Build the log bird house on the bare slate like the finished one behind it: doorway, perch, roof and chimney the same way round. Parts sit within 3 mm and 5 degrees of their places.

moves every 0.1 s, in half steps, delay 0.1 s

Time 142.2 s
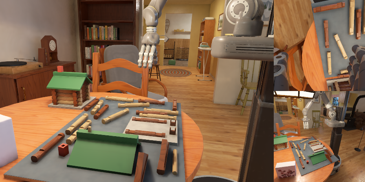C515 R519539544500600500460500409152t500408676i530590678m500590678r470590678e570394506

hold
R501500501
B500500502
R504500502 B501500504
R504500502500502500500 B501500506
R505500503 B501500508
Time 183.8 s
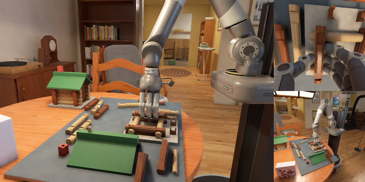C515 R514585460499600491481491402018t500478675i530520678m500520678r470520678e564431473

R500508500t500503499i500498499m500498499r500498499
Rt500499500i500501500m500501500r500501500
R500502500t500498500i500502500m500502500r500502500
Rt500497500i500503500m500503500r500503500
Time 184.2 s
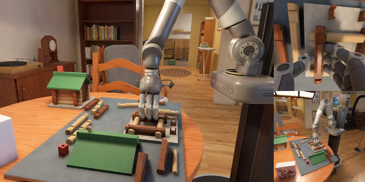C515 R514587460499600491481491402021t500477676i530521678m500521678r470521678e562432473

Rt500496500i500504500m500504500r500504500
Rr500503500
R500496500m500503500
R500486500r500501500
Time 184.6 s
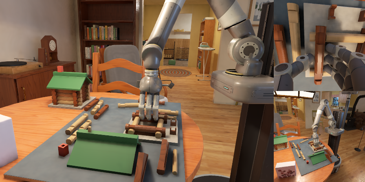C515 R514587460499600491481491402028t500473676i530525678m500524678r470524678e562432473

R500474500
R497460500
R490452498
R474466491500492500500
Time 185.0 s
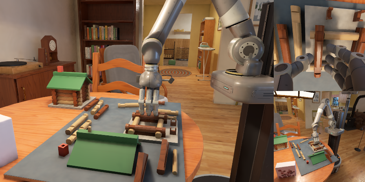C515 R514582460499600491481491402030t500473676i530525678m500526678r470525678e566429473

R453486486500482500500
R430500479501468499500
R414506472503454500500
R407510470504440502500
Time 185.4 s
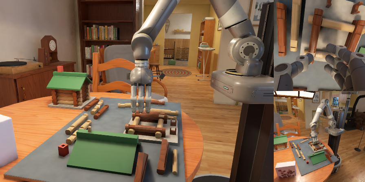C515 R501577456501600491500491400030t500473676i530525678m500526678r470525678e564431473

R407510470504432502500
R408508469504428502500
R411508472504428504500
R414508472502428506500
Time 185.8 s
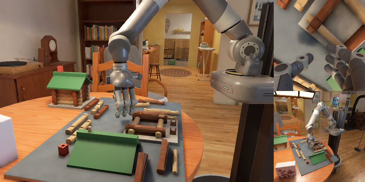C515 R483579450504600495545494411030t500473676i530525678m500526678r470525678e549442473

R411508472502428506500
R407508470502430506500e447558485
R406508469501434504500
R414508472501446504500
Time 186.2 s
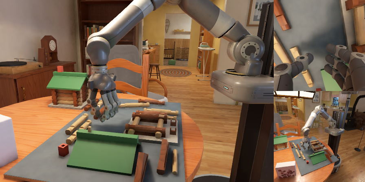C515 R460581442502600499589497454030t500473676i530525678m500526678r470525678e537454471

R426508477501460504500
R444508482501476504500
R464512486500488503500
R482512495500494503500
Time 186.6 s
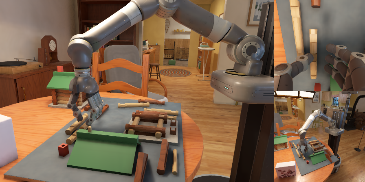C515 R445583438501600500598499479030t500473676i530525678m500526678r470525678e528468468

R494512500
hold
hold
hold
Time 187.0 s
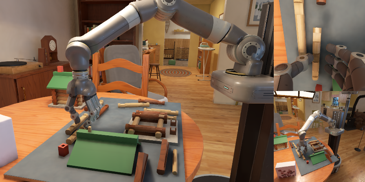C515 R444585437500600500598500481030t500473676i530525678m500526678r470525678e526471467

R500508500
R500518500
R500526500
R501526499
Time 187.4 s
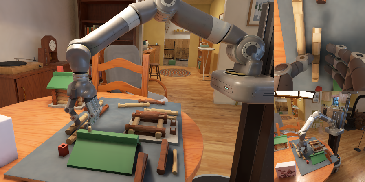C515 R444588437500600500598500480030t500473676i530525678m500526678r470525678e526472467

R501518499
R501512499
R506508498
R510506499
